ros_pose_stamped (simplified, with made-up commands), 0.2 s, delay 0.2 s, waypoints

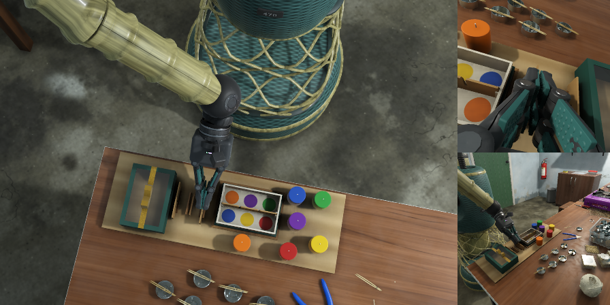R 640 -78 52, 80 -2 -60, -2 -100 0, 1. Camera 823 3 1236, -24 -4 -97, -16 99 0
pose: {position: {x: 0.6395, y: -0.0781, z: 0.0525}, orientation: {x: 0.895, y: -0.010, z: 0.446, w: 0.006}}
gripper: {position: 0.0012}

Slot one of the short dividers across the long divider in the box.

pose: {position: {x: 0.6387, y: -0.0726, z: 0.0891}, orientation: {x: 0.896, y: -0.009, z: 0.444, w: 0.009}}
gripper: {position: 0.0003}
